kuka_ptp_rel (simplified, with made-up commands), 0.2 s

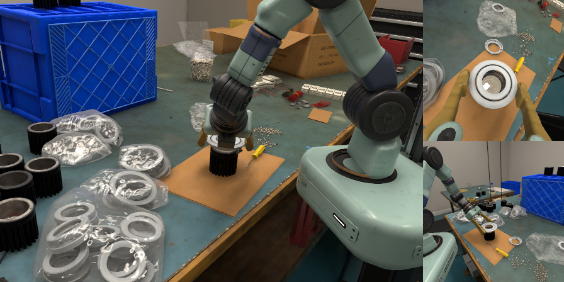R joints 15 27 129 -64 53 149, 233 -212 839, -25 -68 -69, -94 34 0, 87. Torso joints 624. Camera 487 462 1169, -28 -86 -42, -96 28 7

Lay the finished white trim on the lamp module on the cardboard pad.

PTP_REL {A1 -0.15, A2 1.89, A3 0.10, A4 -1.32, A5 -0.78, A6 2.36}
GRIP(78.6)
